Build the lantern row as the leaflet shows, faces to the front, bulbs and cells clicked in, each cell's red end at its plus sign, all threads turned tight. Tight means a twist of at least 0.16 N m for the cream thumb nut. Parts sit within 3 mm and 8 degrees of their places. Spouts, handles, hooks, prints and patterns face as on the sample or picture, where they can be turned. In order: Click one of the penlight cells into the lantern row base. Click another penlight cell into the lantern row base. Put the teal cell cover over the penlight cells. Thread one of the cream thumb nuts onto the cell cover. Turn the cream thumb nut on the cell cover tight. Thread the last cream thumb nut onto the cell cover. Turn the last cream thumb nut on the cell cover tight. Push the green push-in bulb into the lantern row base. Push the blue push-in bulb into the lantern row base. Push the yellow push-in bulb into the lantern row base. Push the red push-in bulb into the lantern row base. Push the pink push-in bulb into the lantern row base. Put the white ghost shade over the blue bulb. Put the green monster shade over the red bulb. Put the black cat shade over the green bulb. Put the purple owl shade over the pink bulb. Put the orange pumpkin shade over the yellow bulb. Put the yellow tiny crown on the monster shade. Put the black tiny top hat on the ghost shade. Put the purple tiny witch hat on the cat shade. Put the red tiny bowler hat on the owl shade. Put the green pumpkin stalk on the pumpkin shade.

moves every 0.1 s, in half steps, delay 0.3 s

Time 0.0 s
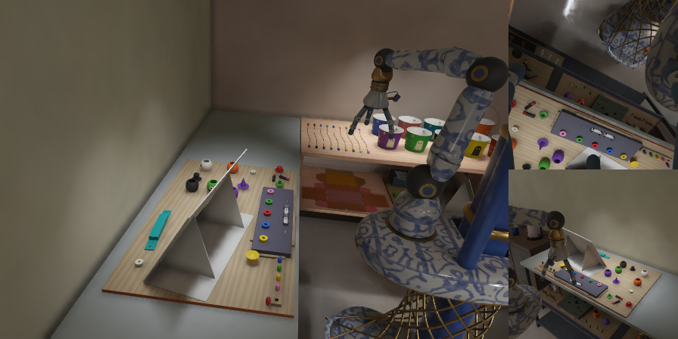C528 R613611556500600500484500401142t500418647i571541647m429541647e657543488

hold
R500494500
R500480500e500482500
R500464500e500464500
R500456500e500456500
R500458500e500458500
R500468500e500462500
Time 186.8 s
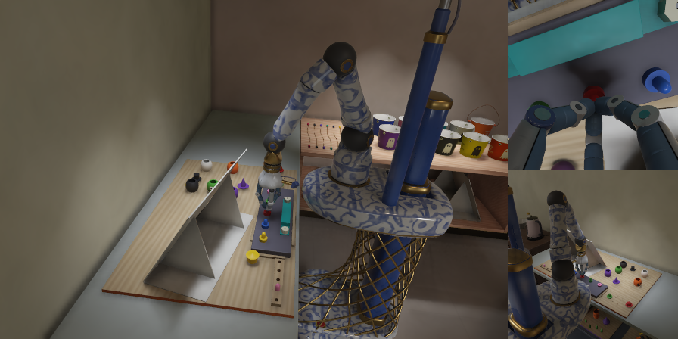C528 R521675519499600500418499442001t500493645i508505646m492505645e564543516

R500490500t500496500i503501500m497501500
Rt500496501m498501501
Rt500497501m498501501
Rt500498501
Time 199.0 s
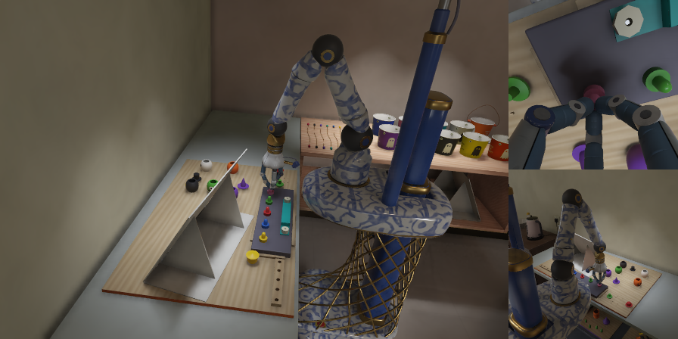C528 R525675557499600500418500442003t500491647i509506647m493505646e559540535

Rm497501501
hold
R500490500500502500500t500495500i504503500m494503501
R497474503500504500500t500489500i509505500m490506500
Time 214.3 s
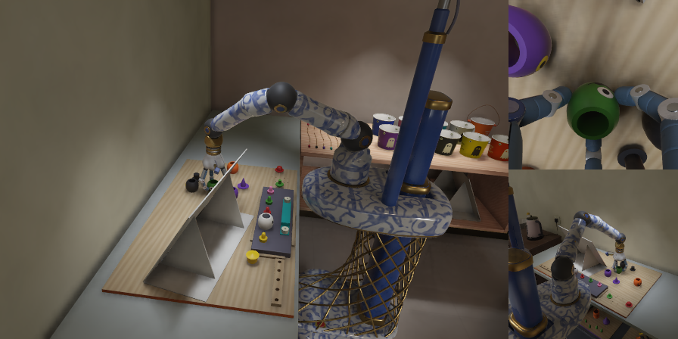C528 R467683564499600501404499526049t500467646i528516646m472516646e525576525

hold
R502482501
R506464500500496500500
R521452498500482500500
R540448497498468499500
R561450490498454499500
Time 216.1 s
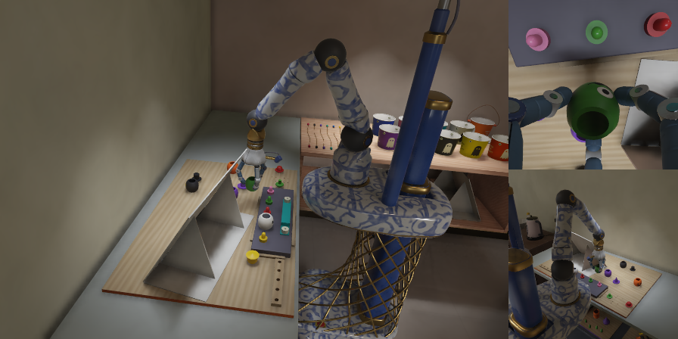C528 R507665541498600499436499424048t500468646i528516646m472516646e560541526

R532496445501462498500
R518508466498476499500
R509520484498490499500m508493497
R504516495
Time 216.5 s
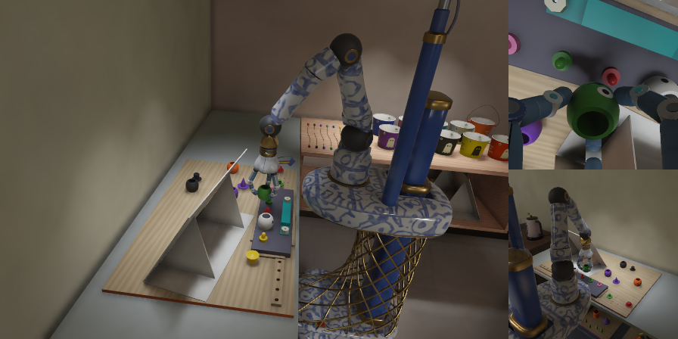C528 R519663522499600499476499403048t500468646i528516646m472516646e571537524

hold
hold
hold
R500510500502500501500
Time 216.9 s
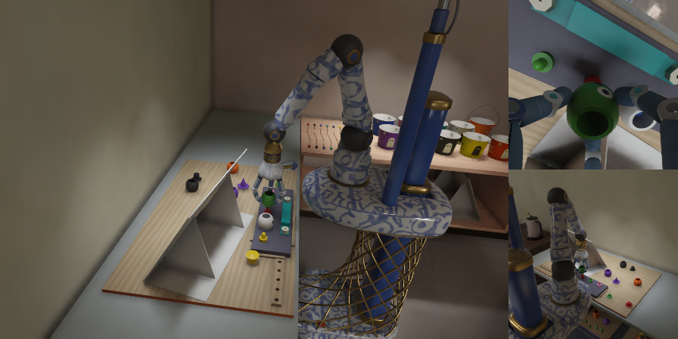C528 R520666519499600499483499401048t500467646i527516646m472516646e569538523

R500522500504500501500
R500530500503502503500
R500532500
R500528500502500501500i492495498m509495498
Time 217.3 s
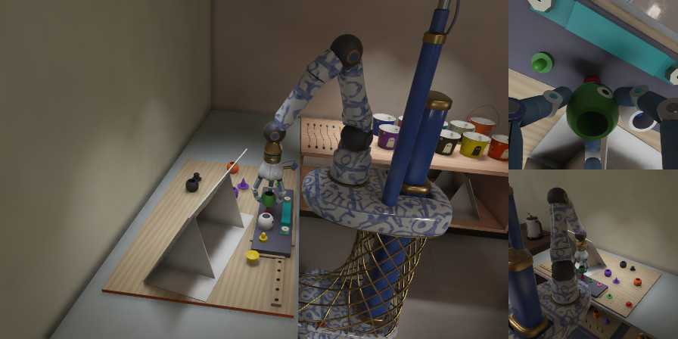C528 R521667519499600499483499401048t500467646i527516646m472516646e569538522

R498520499
R500516500
R500512500
R500512500
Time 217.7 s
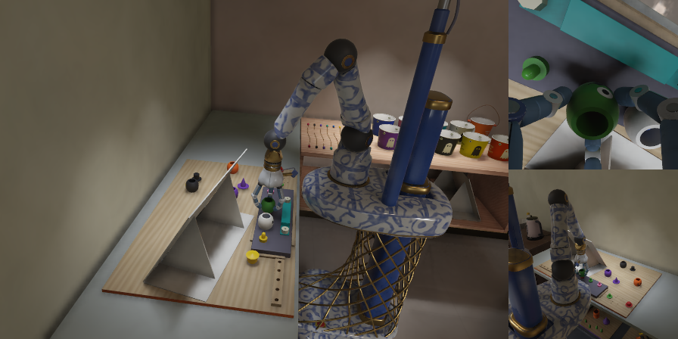C528 R520674519498600502482501402048t500468646i528516646m472516646e564542518

R500510500
hold
hold
Rt500506498i493497498m507496498
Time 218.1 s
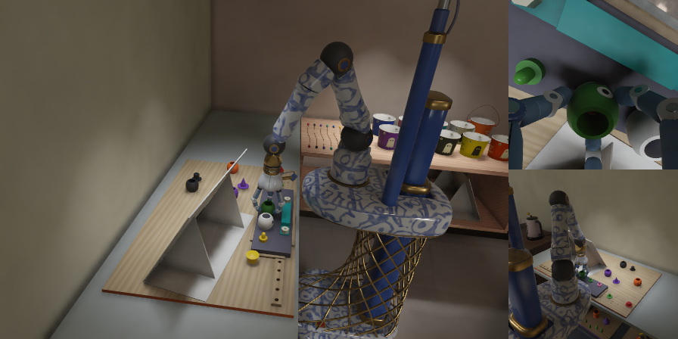C528 R520677519498600502482501402048t500468646i528516646m472516646e561544518

R500500500t500502499i498499499m502498499
Rt500499500i501500500m499500500
Rt500499500i501501500m499501500
Rt500498500i502501500m499501500
Rt500498500i502501500m498501500
Rt500497500i503502500m497501500
Rm497502500
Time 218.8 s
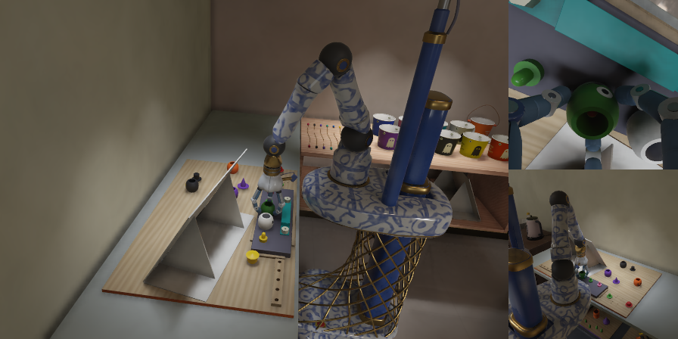C528 R520678519498600501482501402051t500466646i529516646m471517646e561543518

R500496500
R500480500t500499500
R499462504500504500500
R493454517500520500500
R483454532500536500500t500498500i502502500m498501500
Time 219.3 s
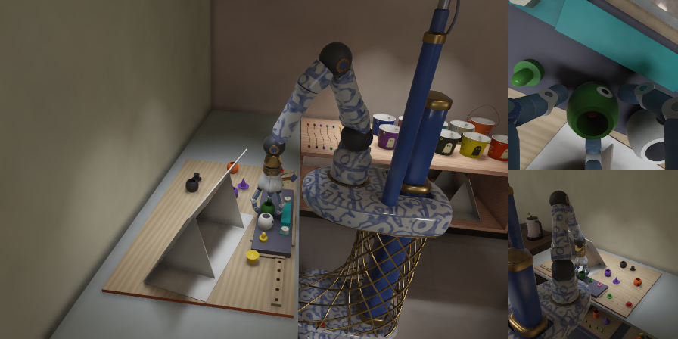C528 R520677519498600501482501402058t500463646i532518646m468519646e561543518

R475468543500552500500
R473486551500560500500t500498500e492504498
R470496554500562500500e481510493
R468498555500564500500e477512494
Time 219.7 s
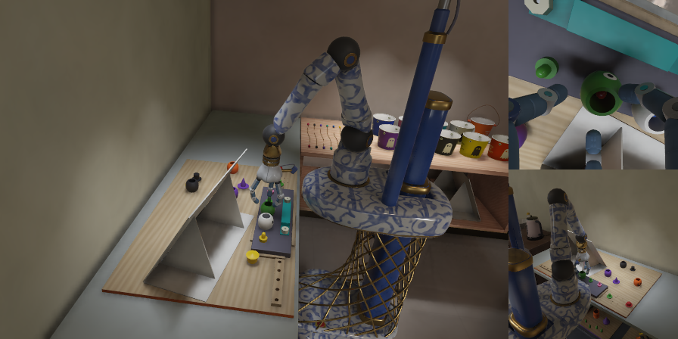C528 R518667524498600501464501407061t500461646i533519646m467520646e568539522

R468498555500564500500e474514495
R469498552500562500500e473514494
R469498552501564502500e471516494
R469498552502564501500e469518493
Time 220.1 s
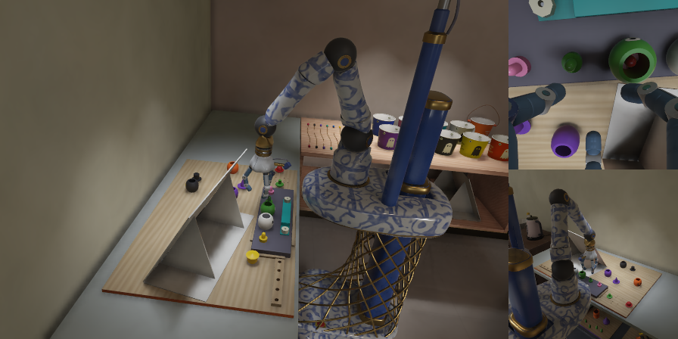C528 R511666535499600501425500434064t500460646i534520646m466520646e563542520

R467498551500562500500e466524495
R465500550499562502500e464526494
R464500548499564502500
R460500545500564500500
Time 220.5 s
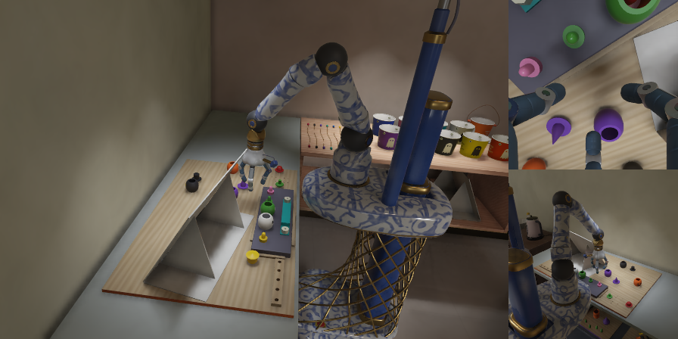C528 R504666547500600502403500476064t500460646i534520646m466520646e556546519

R456502539500562500500
R452504536502562501500
R449504527502562501500
R445504520500564500500
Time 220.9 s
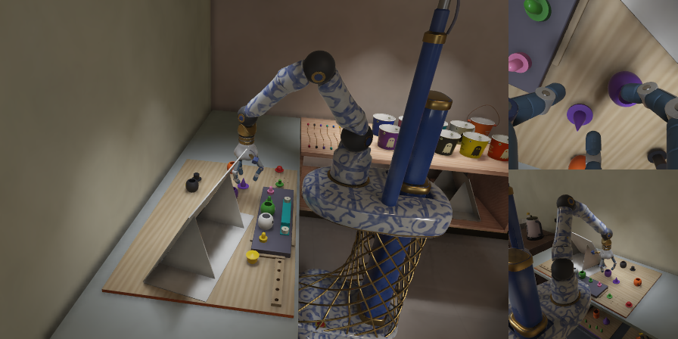C528 R497666556500600501402500518064t500460646i534520646m466520646e549551518

R442504513499564502500e459550491
R441504510499562502500
R440504506499562502500
R440504508502564501500
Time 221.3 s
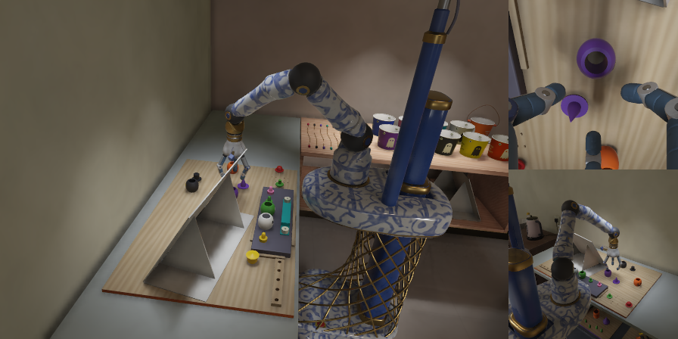C528 R486666562501600501421500561064t500460646i534520646m466520646e539560517

R440502506502564501500
R441502504499562502500
R439502502499564502500e470550512
R439502504499564502500e468554516
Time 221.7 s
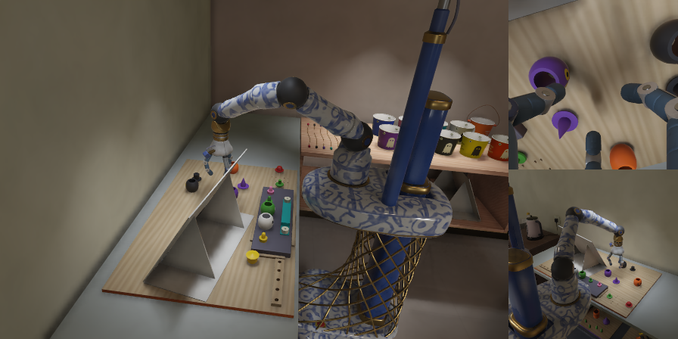C528 R471667563502600501464500593064t500460646i534520646m466520646e529574517

R437504501499564502500
R439502502499564502500
R441502502500560500500
R448506502500552500500
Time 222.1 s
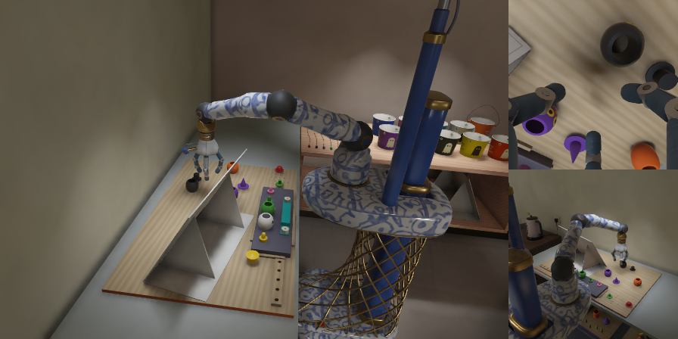C528 R458668564502600500510500599064t500460646i534520646m466520646e522585521

R466516503499534502500
R485522502499518502500
R496514501
hold
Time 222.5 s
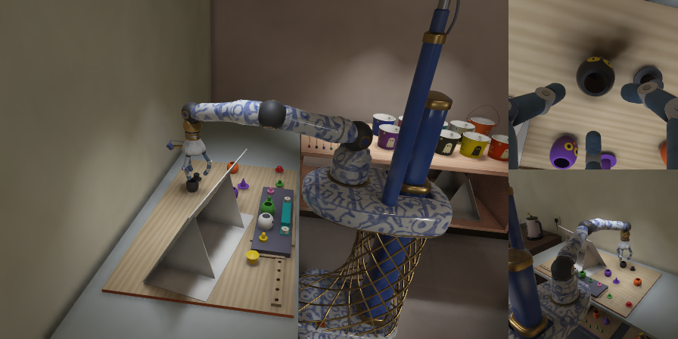C528 R446669564502600500549499587064t500460646i534520646m466520646e517595529

R500500500
hold
R500502500501500502500
R499514502503504503500
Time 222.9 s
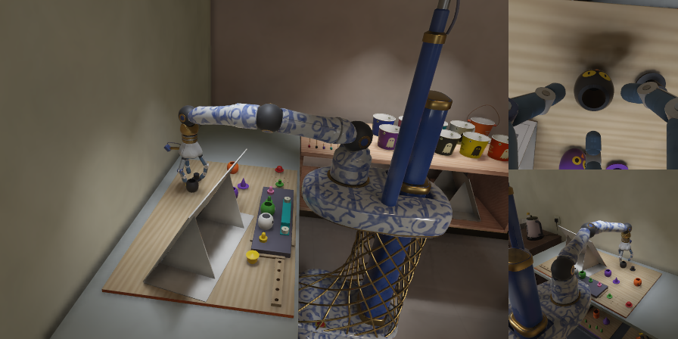C528 R445672564502600499554500584064t500460646i534520646m466520646e517596530

R499530502503506505500
R500540500
R501540498
R500532500500502500500
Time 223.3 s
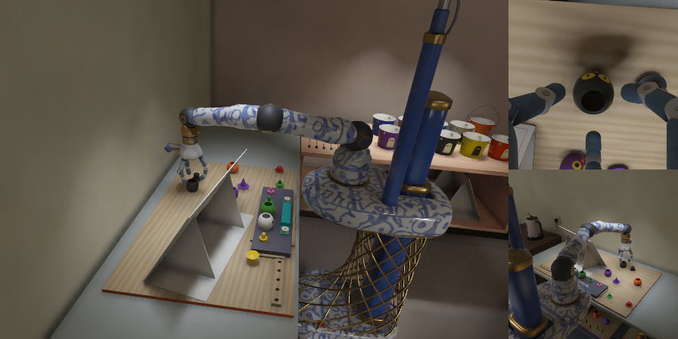C528 R445674564500600500555500583064t500460646i534520646m466520646e517596529

R502520501
R502510501
hold
hold
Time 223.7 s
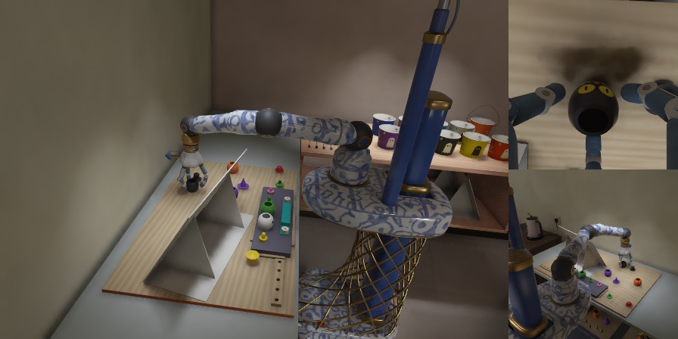C528 R445682564499600501557500582064t500460646i534520646m466520646e517599528

Rt500502500i498499500m502499500
Rt500504500i496498500m504497500
Rt500504500
Rt500504500i497498500m504498500
Rt500504500i497498500m504498500
Rt500504500i497498500m504498500
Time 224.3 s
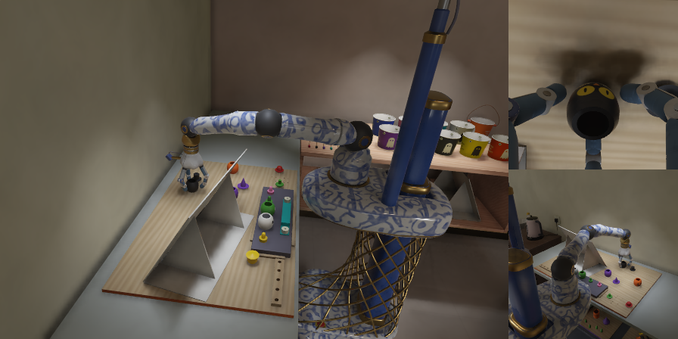C528 R445683564499600501557500582058t500463646i532519646m468518646e517600528

Rt500504500i497498500
Rt500502499m503498499
Rt500505498i493496498m507495497
Rt500508498i490494497m511493496
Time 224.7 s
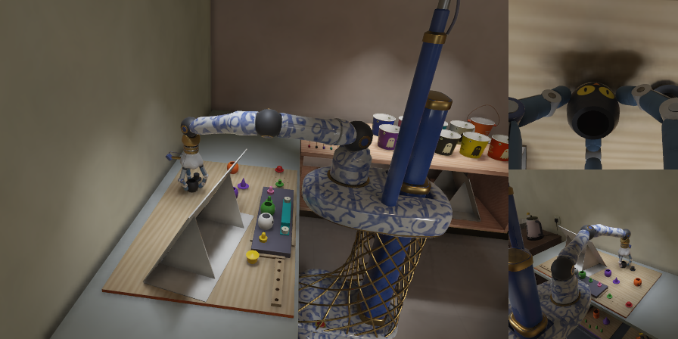C528 R445683564499600501557500582050t500467646i529517646m472516647e517600528

hold
Rm510495497
Rt500507498
hold
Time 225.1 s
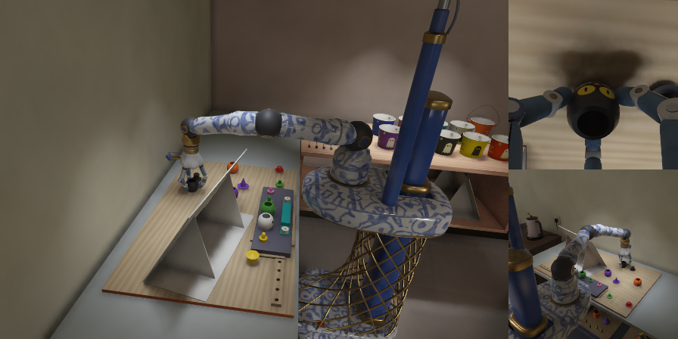C528 R445683564499600501557500582047t500468646i528516646m473515646e517600528

hold
R502482501500496500500
R509464498500490500500e506482485
R528464497500470500500e514466471
R545472496500450500500
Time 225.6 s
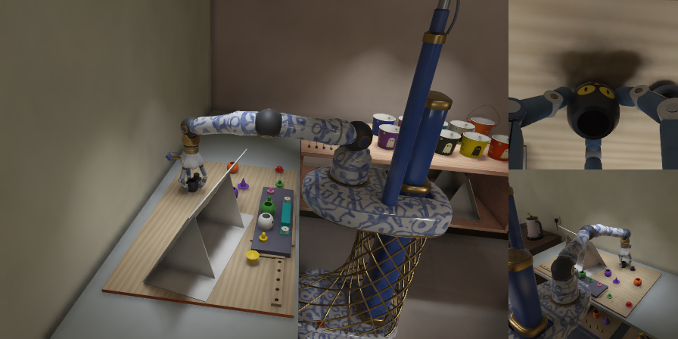C528 R445682564499600501556500583047t500468646i528516646m473516646e517599528

R555478495500440500500
R560484494500436500500
R559484496501434498500
R559484496501434498500e528450481
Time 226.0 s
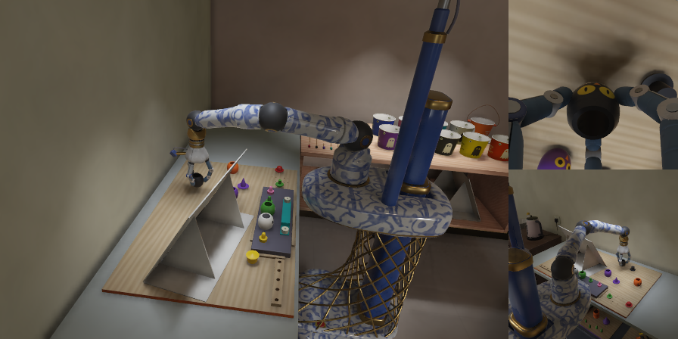C528 R454675563498600500527500596047t500468646i528516646m473516646e521589521

R561484496501434498500e530452483
R562484495500434500500e532450488
R559484496500436500500
R559484496501434498500
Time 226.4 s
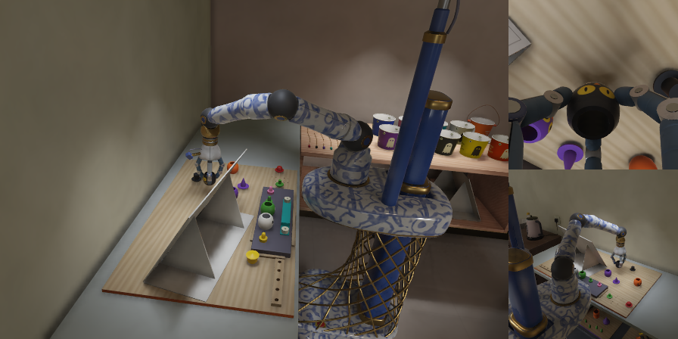C528 R465672563498600500484500599047t500468646i528516646m473516646e526580518

R560484494501434498500
R558484493499434498500
R558486493499434498500e535454508
R557486495500434500500
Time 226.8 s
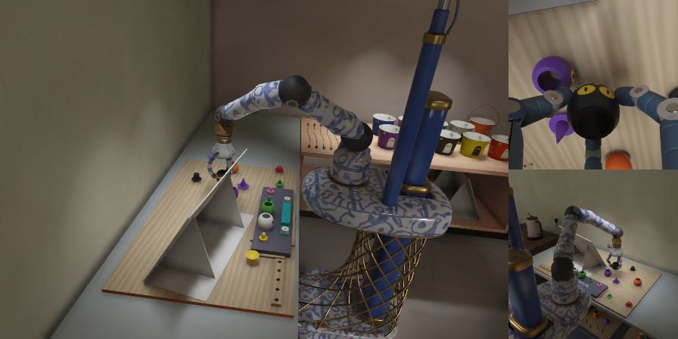C528 R478669562498600500439499579047t500468646i528516646m473516646e533568516

R557488489500436500500
R557490483501434498500
R553492475501434498500
R548494468501436498500e542466506
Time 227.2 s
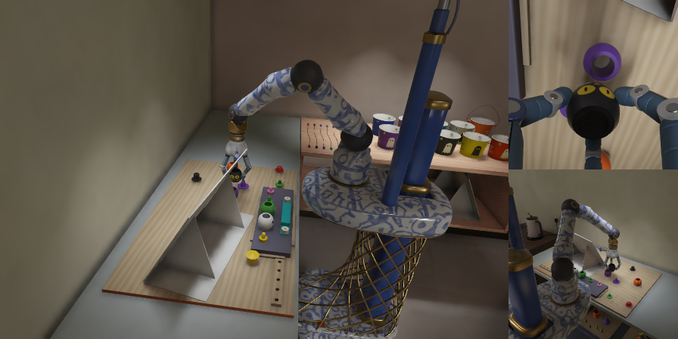C528 R492666560498600498406499535047t500468646i528516646m473516646e544554520

R548496464500436500500e541468503
R548496462500434500500e542470508
R548494462501434498500
R548494462499436498500
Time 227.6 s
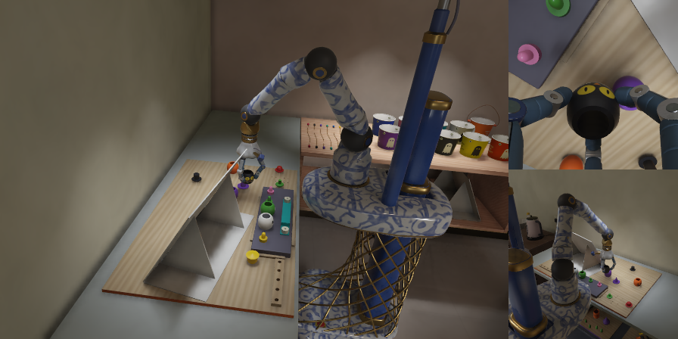C528 R502665555499600499400499493047t500468646i528516646m473516646e552548521

R546496461498436499500
R546496461500436500500
R545496465500438500500
R540498470501446498500
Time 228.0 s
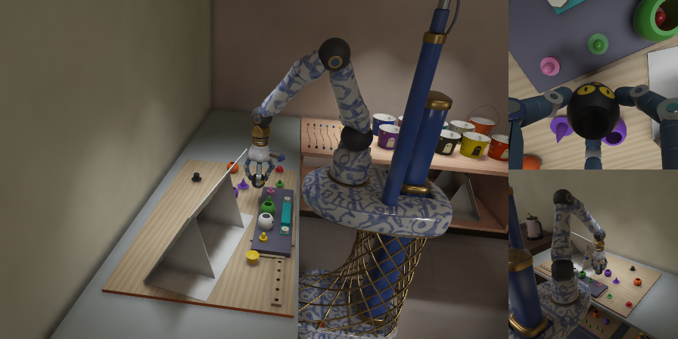C528 R513664546500600499416500446047t500468646i528516646m473516646e561541524

R527510478501464498500
R514520487498482499500
R504516495498494499500
R500506500
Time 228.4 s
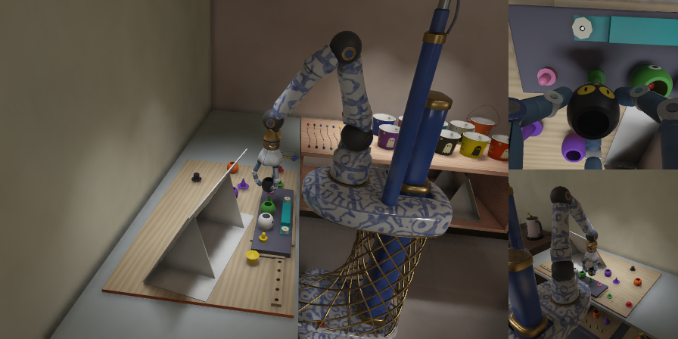C528 R522664538501600500448500415047t500468646i528516646m473516646e570537528

hold
hold
R499510502i490494497m509494498
R499522502
R498528501
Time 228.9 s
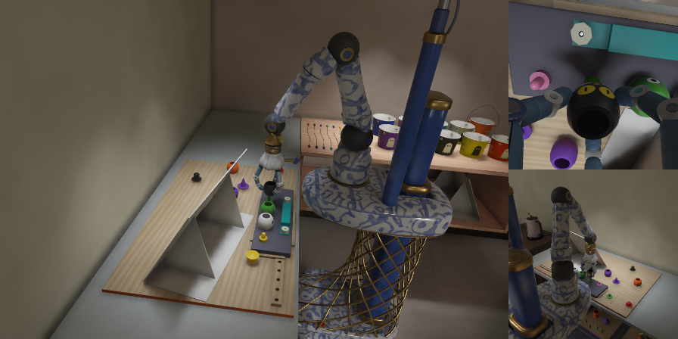C528 R523666538501600499450500413047t500468646i528516646m473516646e568537527

R500530500e471518486
R500526500e477516487
R500522500e480512497
R499516502
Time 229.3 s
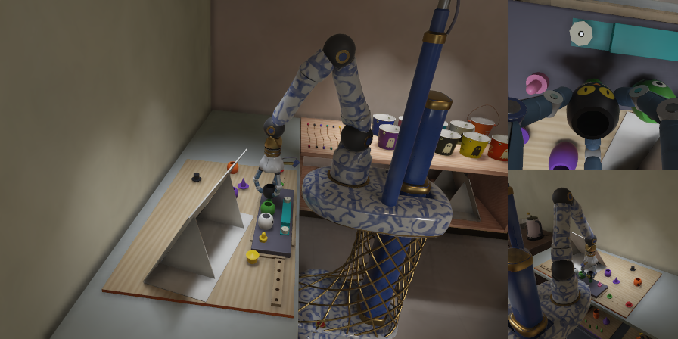C528 R523671538501600499450500413047t500468646i527516646m473515647e564539526

R500512500
R500510500
R500510500
R500506500
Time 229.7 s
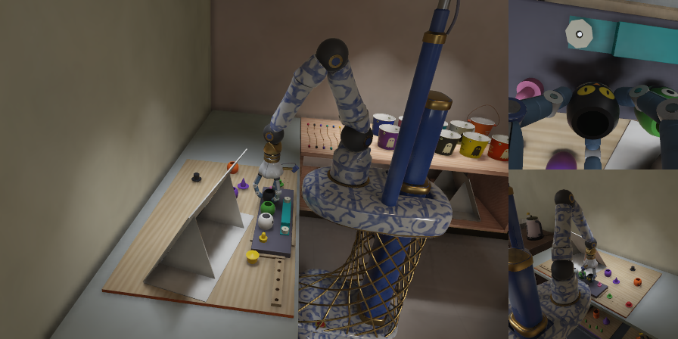C528 R522676538501600499450500413047t500468646i527516646m473515647e560542525

hold
hold
R500500500t500504499i496497499m505498499
R500498500t500501500i499500500m501500500
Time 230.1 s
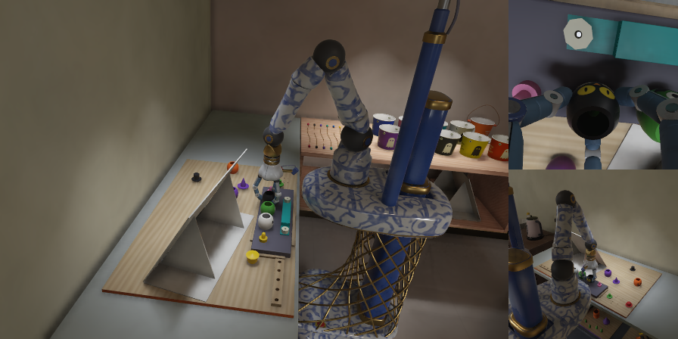C528 R523678538501600499450500413047t500468646i527516646m473515647e558543525

Rt500499500i501500500m499500500
Rt500498500i501501500m499501500
Rt500498500i502501500m498501500
Rt500497500i502501500m498501500
Rt500497500i503502500m496502500
hold
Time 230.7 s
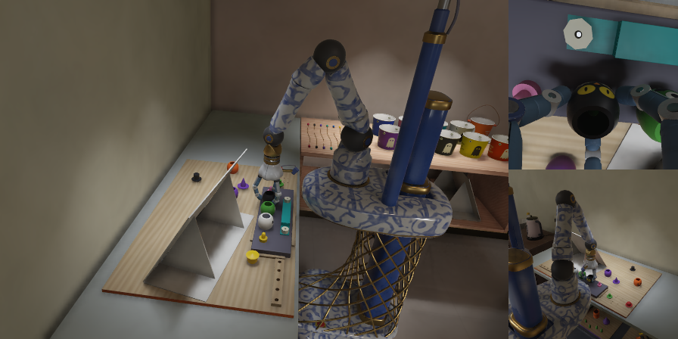C528 R523677538501600499450500413052t500465647i529517647m471516647e558543525

R500496500i502501500
R500480500t500499500m499501500
R497462503500498500500
R476450510500492500500
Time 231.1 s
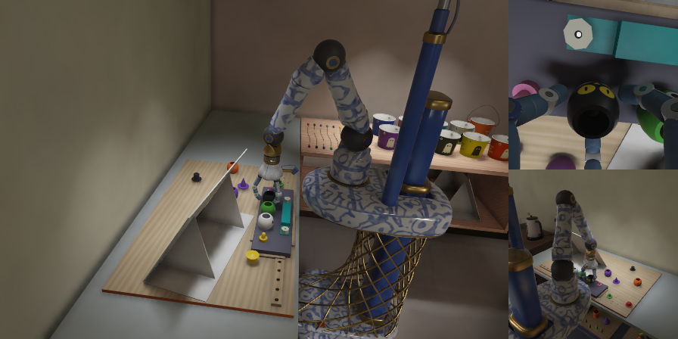C528 R523677538501600499450500413058t500463647i532519647m468518647e558543525

R451446519502486501500t500498500i502501500m498501500
R423464528502482501500
R405486536501476502500
R397498540499474502500t500499500e435536502
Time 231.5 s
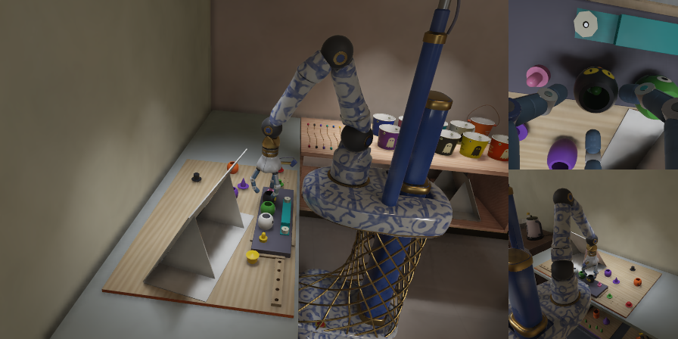C528 R517667540501600499455500411061t500462647i533519647m467519647e564539527

R402502539499474502500
R411512535501478502500
R427522529501482502500
R458530515
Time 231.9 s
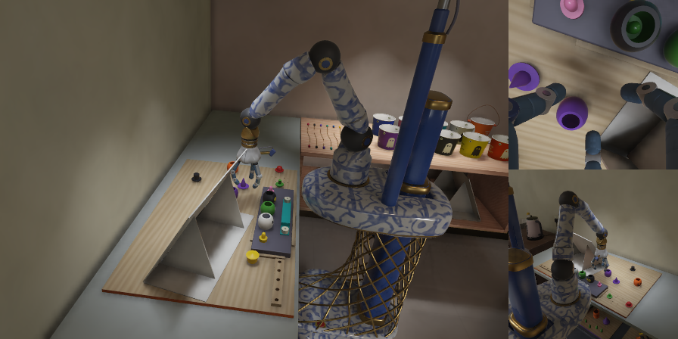C528 R496665548501600500473500404064t500460647i534520647m465520647e551546527

R486532504
R500522500
hold
R502500501499498502500
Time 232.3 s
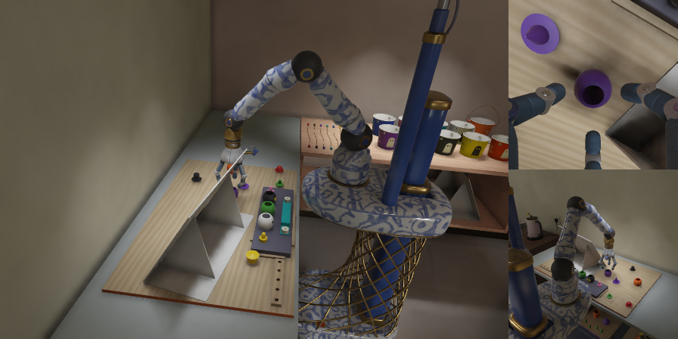C528 R486671552500600500480500402064t500460647i534520647m465520647e542553529

hold
R500500500500500500500
hold
R500502500
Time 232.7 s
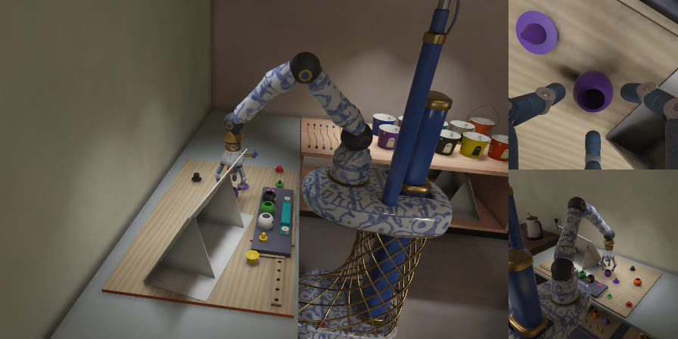C528 R486672552499600500481500402064t500460647i534520647m465520647e542553530

R500516500
R500532500500502500500
R500538500
R500538500
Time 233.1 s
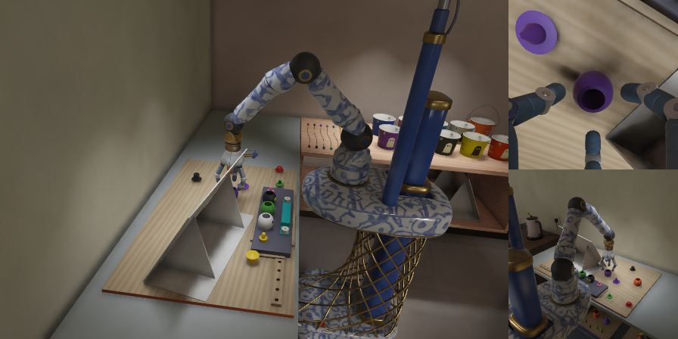C528 R486674552499600500481500402064t500460647i534520647m465520647e541554530

R500530500
R500520500
hold
R500502500
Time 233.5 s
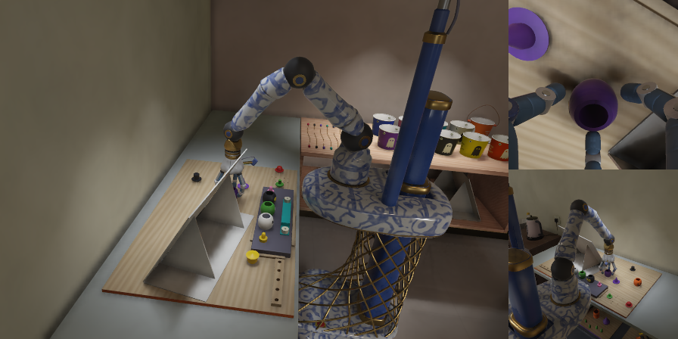C528 R486682552500600500480500402064t500460647i534520647m465520647e537558530

hold
Rt500505500i496497500m505497500
hold
Rt500505500i496497500m505497500
Rt500505500i496498500m505498500
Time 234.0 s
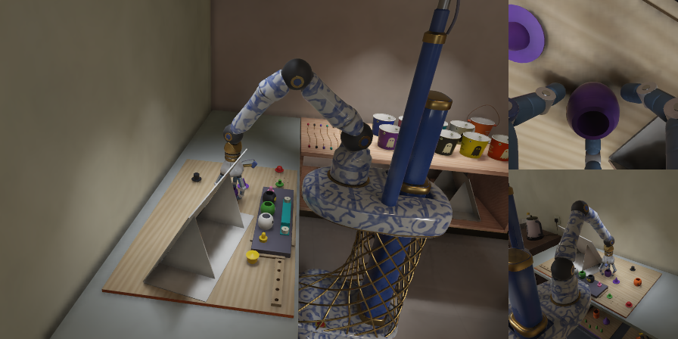C528 R486683552499600500480500402062t500461647i534520647m466519647e536559530

Rt500501500i498499500m503499499
Rt500504499i494497499m507496498
Rt500508498i490494497m510494497
Rt500509497i489493496m511493496
